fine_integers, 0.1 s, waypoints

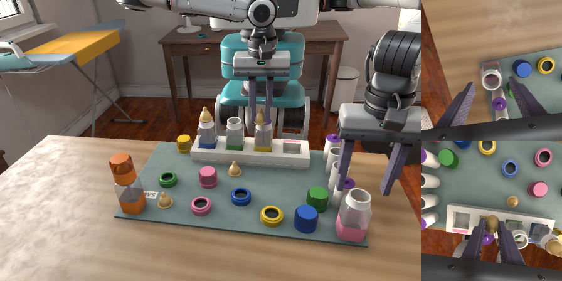R 377 19 180, 1 0 -100, 1 -100 0, 25. L 585 232 151, 0 0 -100, -3 -100 0, 70. Base. Camera 1050 57 558, -80 -21 -56, -21 98 -7
37704,1895,18009,-31398,-112,-162,2505,58460,23244,15085,-31411,489,-3,6999,0,0,0

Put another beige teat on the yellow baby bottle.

33219,2773,17609,-31420,-119,-59,2358,58428,23212,15135,-31404,468,-51,6999,1,-3,-3
